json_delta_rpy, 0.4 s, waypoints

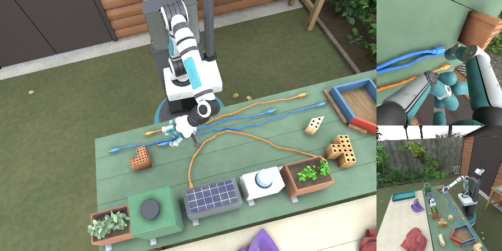R 498 -102 60, 1 -70 -72, -58 -59 57, 41, tips 0 30 96, 27 -9 147, 16 22 108, -17 23 147, 16 4 113. Base. Camera 986 -10 1028, -48 -1 -88, 16 98 -10

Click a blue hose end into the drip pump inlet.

{"arm": {"position": {"x": 0.2, "y": 0.1, "z": 0.1}, "rotation": {"roll": 0.1, "pitch": 0.0, "yaw": 0.1}, "grip": 0.21, "thumb": {"thumb_x": 0.0, "thumb_y": -2.3, "thumb_z": 4.8}, "index": {"index_x": -9.0, "index_y": 4.0, "index_z": 0.0}, "middle": {"middle_x": 0.4, "middle_y": 0.6, "middle_z": 0.3}, "ring": {"ring_x": 6.0, "ring_y": -8.0, "ring_z": 0.0}, "little": {"little_x": 2.7, "little_y": 1.6, "little_z": -6.2}}, "base": {"forward": 0.1, "left": 0.0, "turn_left": 0.0}}
